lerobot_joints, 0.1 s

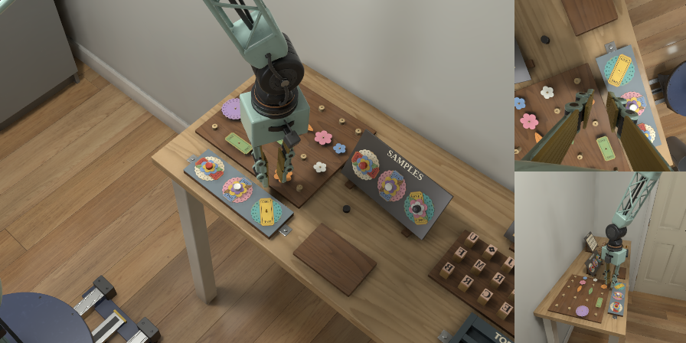R joints 31 50 106 0 24 89, 681 -388 67, 0 0 -100, -87 49 0, 29. Torso joints 207. Base. Camera 75 -902 1185, 43 40 -81, 67 -74 -1
{"j1.pos": 30.8, "j2.pos": 50.2, "j3.pos": 105.9, "j4.pos": -0.3, "j5.pos": 24.1, "j6.pos": 88.7, "grip.pos": 16, "t1.pos": 207.3, "forward.pos": 0.0, "left.pos": 0.0, "turn_left.pos": 0.0}

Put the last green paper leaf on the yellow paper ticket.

{"j1.pos": 27.9, "j2.pos": 51.3, "j3.pos": 102.5, "j4.pos": 0.8, "j5.pos": 26.4, "j6.pos": 80.2, "grip.pos": 16, "t1.pos": 207.3, "forward.pos": -0.2, "left.pos": 0.0, "turn_left.pos": 0.0}
